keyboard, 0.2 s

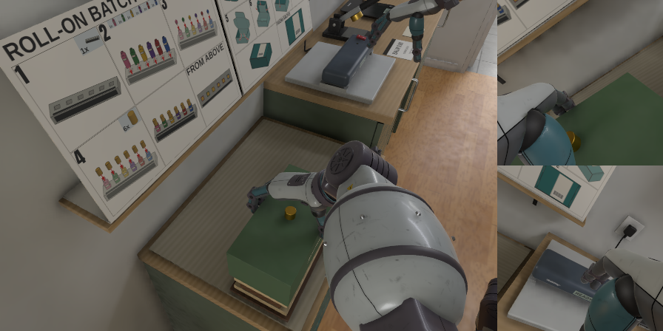R 426 500 989, -3 100 2, -78 -4 63, 119, tips 21 -14 152, 30 130 154, 6 130 155. L 78 620 458, 0 100 1, 86 1 -51, 119, tips 21 20 148, 31 -139 148, 7 -137 151. Camera 783, -1 70 71, 100 2 0

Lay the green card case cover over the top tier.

L> d1 thumb 1 1 0 middle -1 0 0
